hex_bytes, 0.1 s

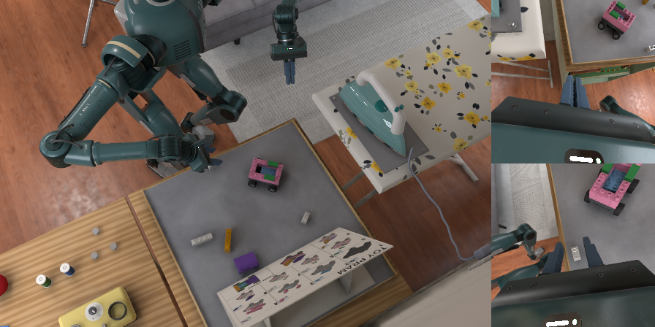R -81 1312 661, 55 78 28, 45 0 -89, 38. L 162 1262 917, 11 75 -65, -99 1 -15, 3. Base. Camera 1391, 1 90 44, 100 -1 0

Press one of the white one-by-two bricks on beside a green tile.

7E27FB80780D7F57FDA7C800800800800800800F0D800800800
